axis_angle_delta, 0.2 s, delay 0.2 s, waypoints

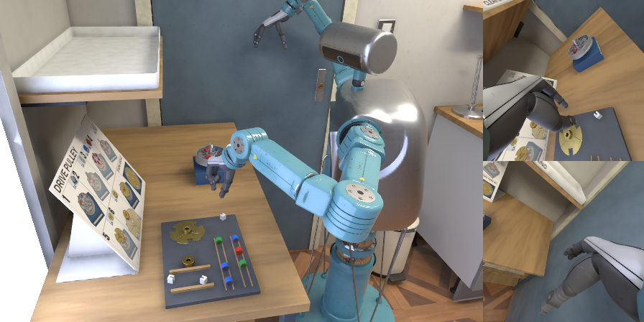R 417 -366 383, 0 0 -100, 100 0 0, 96, tips 15 -12 123, 21 106 124, 4 106 125. L 448 324 127, 12 4 -99, -79 61 -7, 11, tips 15 -29 125, 15 -65 126, 6 -44 74. Base. Camera 215 1153 694, 17 -86 -48, -98 -21 2

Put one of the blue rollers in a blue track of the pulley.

right position: 0.0 0.0 0.0; rotation: -0.98 0.05 -0.18 0.1
left position: -4.1 10.3 -2.1; rotation: 0.23 -0.06 -0.97 20.1; gripper: 1.2; thumb: 0.0 -0.1 0.0; index: -0.1 0.0 0.0; middle: 0.0 0.1 0.0
base: 0.0 0.1 0.0
